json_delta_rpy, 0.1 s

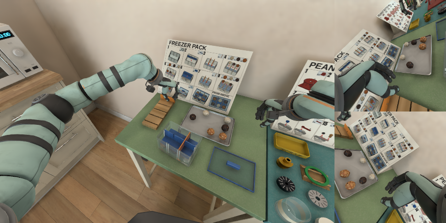R 482 -238 153, 0 0 -100, 100 0 0, 18, tips 13 24 105, 20 54 105, 6 55 106. L 588 93 119, -1 -6 -100, -57 82 -5, 18, tips 13 -25 104, 20 -55 106, 5 -55 105. Base. Camera 149 16 500, 67 15 -72, 19 -98 -3

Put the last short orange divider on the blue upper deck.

{"left": {"position": {"x": 11.7, "y": 6.3, "z": -3.4}, "rotation": {"roll": 0.4, "pitch": 0.0, "yaw": 4.2}}}
